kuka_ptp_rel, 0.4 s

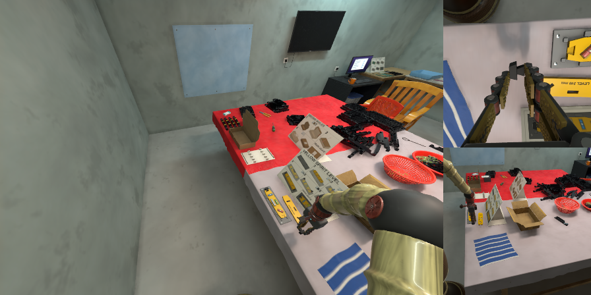R joints -1 19 39 92 -1 30 43, 558 9 87, -1 -1 -100, 66 75 -1, 25. Torso joints 225. Base. Camera 47 234 975, 64 39 -66, 52 -85 0

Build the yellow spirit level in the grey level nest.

PTP_REL {A1 -7.00, A2 6.02, A3 -2.63, A4 -7.21, A5 0.57, A6 3.87, A7 6.06}
GRIP(16.3)
